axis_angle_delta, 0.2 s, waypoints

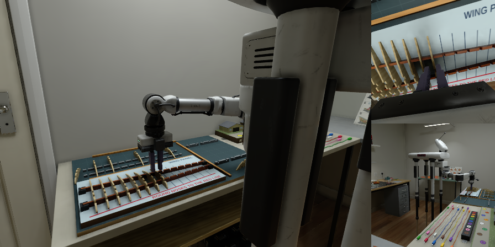R 601 107 74, 0 0 -100, -1 -100 0, 16. Base. Camera -5 346 388, 84 -49 -24, -51 -86 0

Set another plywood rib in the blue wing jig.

position: 3.1 1.6 0.2
